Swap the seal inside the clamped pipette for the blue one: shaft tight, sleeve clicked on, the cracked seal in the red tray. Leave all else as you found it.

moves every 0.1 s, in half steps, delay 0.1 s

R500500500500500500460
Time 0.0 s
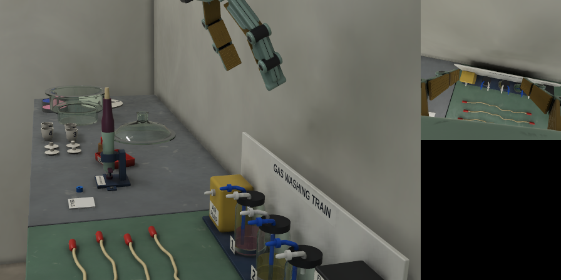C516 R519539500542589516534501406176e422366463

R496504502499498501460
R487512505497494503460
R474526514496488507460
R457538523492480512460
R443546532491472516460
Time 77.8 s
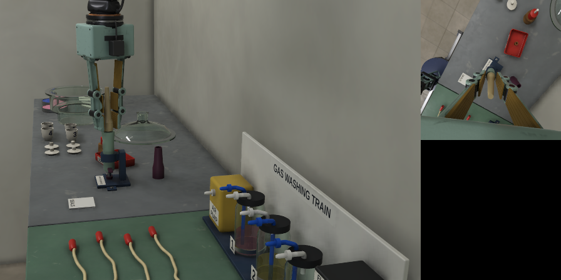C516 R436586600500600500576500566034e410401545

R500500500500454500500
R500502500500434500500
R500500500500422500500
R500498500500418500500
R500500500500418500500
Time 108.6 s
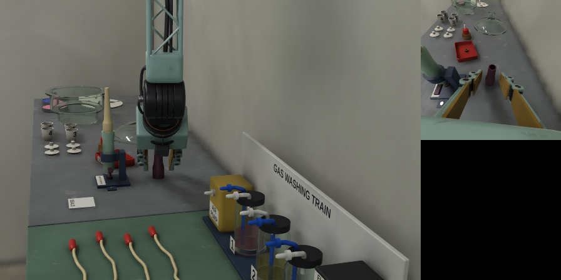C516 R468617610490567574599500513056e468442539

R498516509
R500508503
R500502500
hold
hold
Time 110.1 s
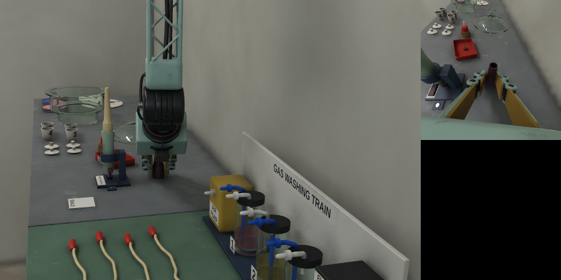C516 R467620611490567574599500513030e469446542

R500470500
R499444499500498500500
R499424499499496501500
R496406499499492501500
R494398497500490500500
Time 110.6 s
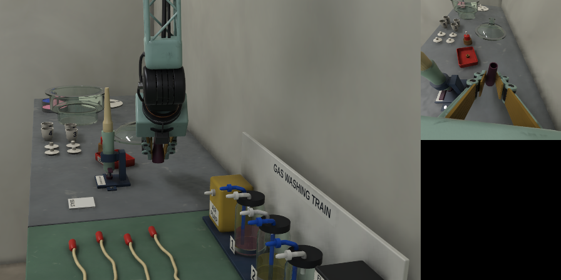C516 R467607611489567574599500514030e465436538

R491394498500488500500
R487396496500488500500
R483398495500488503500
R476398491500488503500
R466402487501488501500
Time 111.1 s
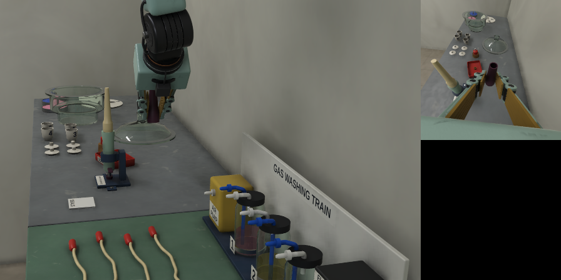C516 R464578609483567572597500523030e453411526

R454408485501488501500
R438424478501488501500
R424440470500488503500
R420462469500490503500
R421478471500490503500
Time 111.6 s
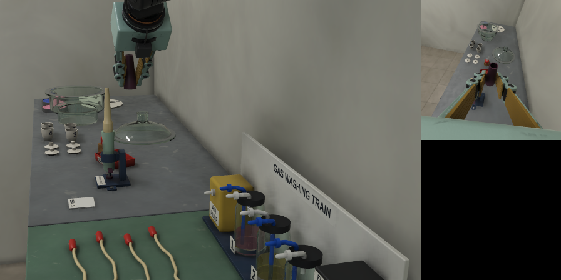C516 R448557603477567570595499532030e438392514

R440490477
R461498486
R483502495
R494502500500496503500
hold
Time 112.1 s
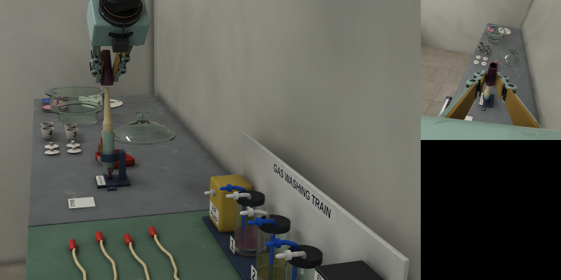C516 R437555599474567570594500535030e431387512

hold
R500514497
R500530497
R500550500
R500564500
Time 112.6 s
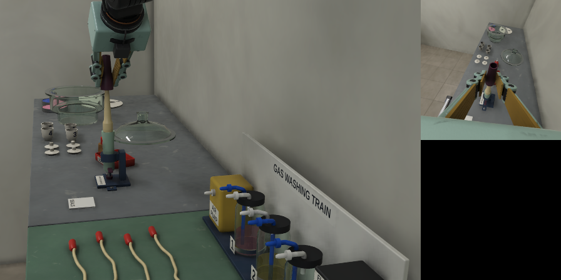C516 R437560599473567569593500536030e434389514

R500568500
R501566499
R501554499
R500540500
R500532500
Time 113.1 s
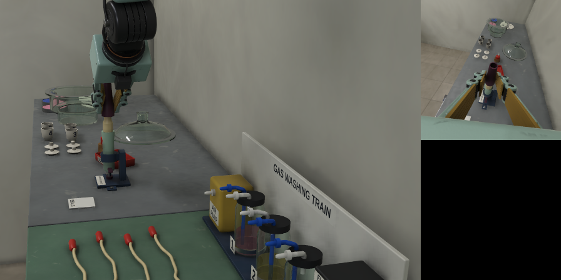C516 R437576599473566570593500536030e445403524

R500532500
R500532500
R500530500
R500524500
R500520500
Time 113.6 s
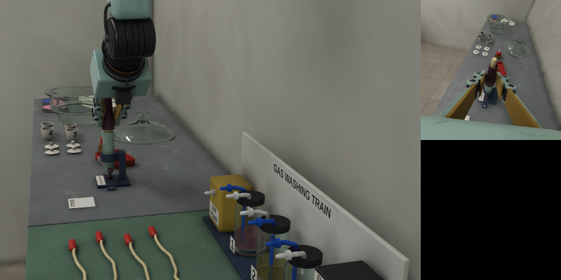C516 R437584599473566570593500536030e449410529

R500516500
R500520500
R500520500
hold
hold
R500514500
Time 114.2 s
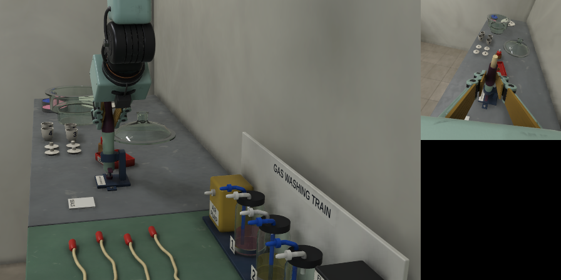C516 R437585599473566570593500536030e451413530

R500510500
R500504500
R501500499
R501498499
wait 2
R501498499497500500525
hold
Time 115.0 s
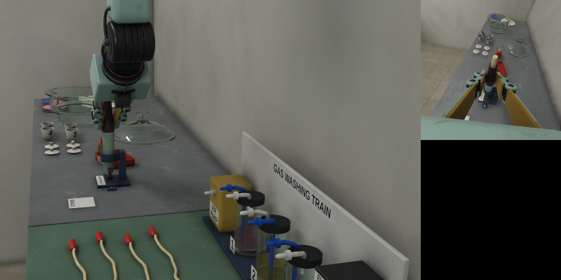C516 R437585599473566570593500536030e450412530

hold
hold
hold
hold
hold
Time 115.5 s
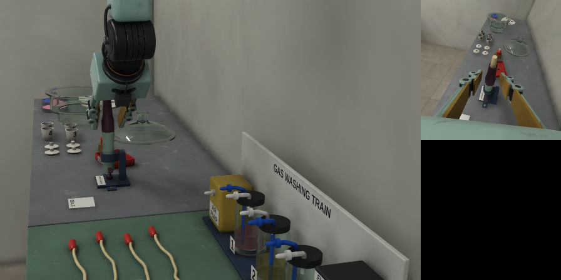C516 R437585599473567569593500536056e450411530

hold
R503492494500500500534
R506482484
R511466467
R517452455
R521438445500500500500
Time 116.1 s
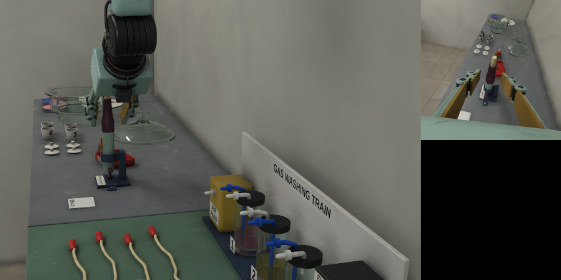C516 R438581595473567569593500536073e449408525

R522434441
R522438444
R518444451
R511460467
R509476481
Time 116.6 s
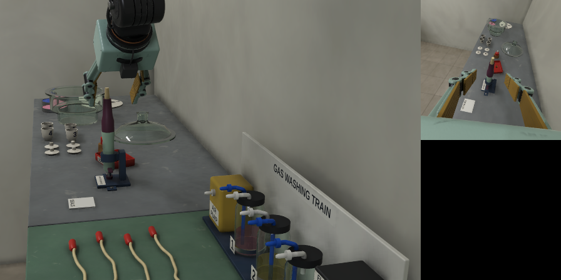C516 R444565580474567570594500535090e446393506

R504492493
hold
hold
R501500501
hold
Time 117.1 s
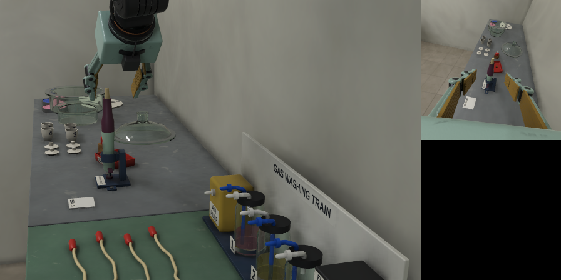C516 R445562578473567569593500536090e445390503

hold
hold
hold
hold
hold
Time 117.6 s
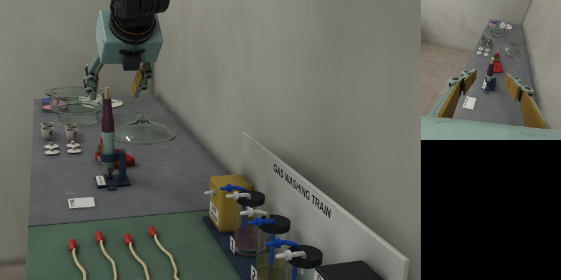C516 R445562578473567569593500536090e445390502

hold
hold
hold
hold
hold
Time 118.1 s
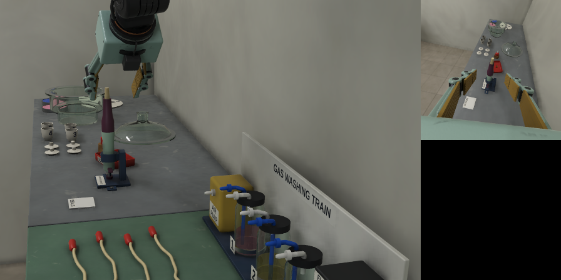C516 R445562578473567569593500536090e445390503

done
